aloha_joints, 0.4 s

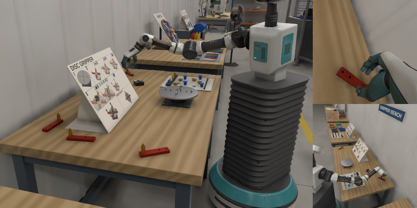R joints 53 59 52 50 -68 -29, 505 -735 870, 2 -17 -99, 99 -14 5, 36, tips 15 21 124, 24 73 125, 6 72 125, -10 40 66, -22 39 59. Torso joints 222. Base. Camera 1426 897 1327, -54 -76 -36, -82 57 1
[0.919, 1.023, 0.899, 0.875, -1.194, -0.509, 0.38, 0.015, 0.021, 0.124, 0.024, 0.073, 0.125, 0.006, 0.072, 0.125, -0.010, 0.040, 0.066, -0.022, 0.039, 0.059, 0.222, 0.000, 0.000, 0.000]

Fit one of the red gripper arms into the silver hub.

[0.916, 0.990, 0.834, 0.862, -1.142, -0.548, 0.37, 0.015, 0.022, 0.124, 0.024, 0.072, 0.125, 0.006, 0.072, 0.125, -0.010, 0.040, 0.066, -0.021, 0.039, 0.059, 0.222, 0.000, 0.000, 0.001]
